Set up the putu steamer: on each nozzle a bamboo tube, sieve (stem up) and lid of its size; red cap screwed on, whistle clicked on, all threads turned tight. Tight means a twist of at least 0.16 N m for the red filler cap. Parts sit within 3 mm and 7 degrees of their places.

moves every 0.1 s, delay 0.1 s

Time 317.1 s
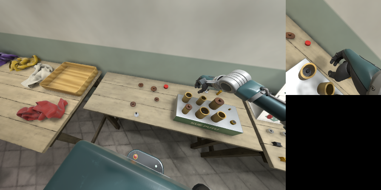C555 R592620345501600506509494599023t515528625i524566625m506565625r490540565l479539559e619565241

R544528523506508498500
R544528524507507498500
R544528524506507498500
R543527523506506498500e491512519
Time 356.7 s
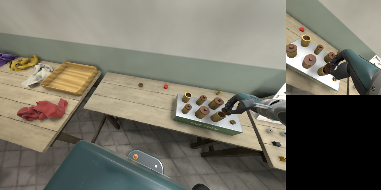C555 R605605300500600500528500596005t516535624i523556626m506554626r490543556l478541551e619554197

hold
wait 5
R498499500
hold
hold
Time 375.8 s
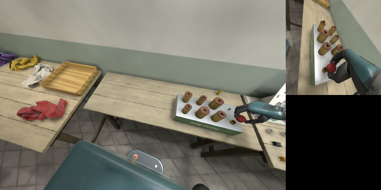C555 R627621295500600500438500578028t515523624i524567625m506566625r490543556l478542551e620559203

R497518499
R498510500
R498507499
R499506500
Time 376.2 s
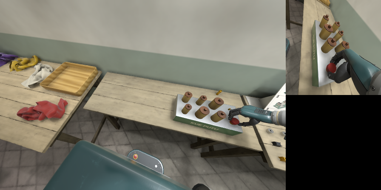C555 R626629295500600500438500578028t515523624i524566625m506566625r490543556l478542551e621559204

hold
Rt502521494m500491497
hold
hold
R499502500500510500500
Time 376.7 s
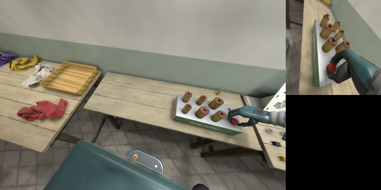C555 R627629295500600500438500578028t515523624i524566625m506566625r490543556l478542551e621560204

R499503500499520500500
R499503499499529500500
R499503499499534500500
R499503499500537500500
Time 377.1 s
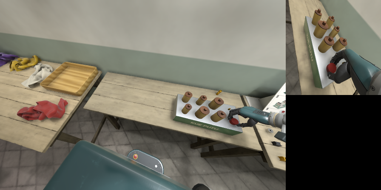C555 R627629295500600499464500593028t515523624i524566625m506565625r490543556l478542551e620557198

R499503498500536500500
R499503498500534500500
R499503499499533500500
R499503498499534500500
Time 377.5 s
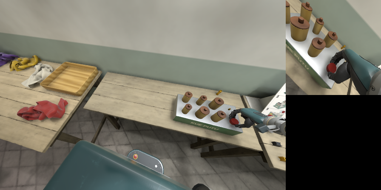C555 R627629295500600500513500599028t514523624i524566625m506566625r490543556l478542551e619554194

R499503498499536500500
R499503498500537500500
R499503498499542500500
R499503498499550500500
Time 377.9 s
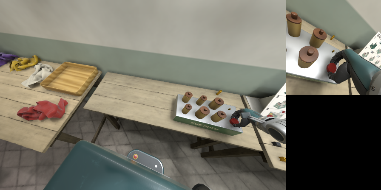C555 R627629295500600500559500581028t514524624i524566625m506566625r490543556l478542551e620557197

R498503498499555500500
R498503497499556500500e505521544
R498503497499556500500
R497503497499556500500
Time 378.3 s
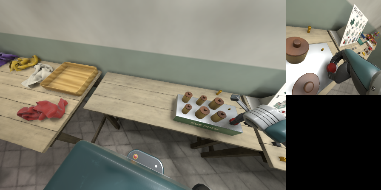C555 R628629295500600501598500519028t515524624i524567625m506566625r490543556l478542551e622565213

R497503497499550501500
R497503497498541501500e497513533
R497503497498529501500
R497503498499517500500t502520495
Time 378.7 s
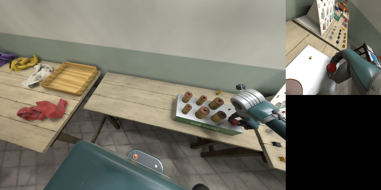C555 R627629294500600501592500460028t515523624i524567625m506566625r490543556l478542551e621570224

Rt501509498i499495499m500496499
R497503498499499501500t500499500i500501500m500499500
R497503498499496501500m500501500
Rt499498500i500501500m500502500
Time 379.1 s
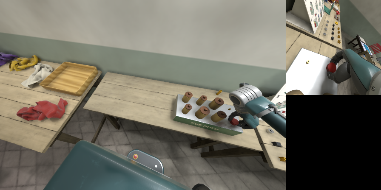C555 R627630294500600500586500449031t516522624i524568625m506567625r490543556l478542551e620571227

Rt499498500i500501500m500503500
Rt499497500i500502500m500504500
Rt500497500i500505500m500506500r500500503l500499501
Rt500499500i499506500m500505500r500499504l501498505
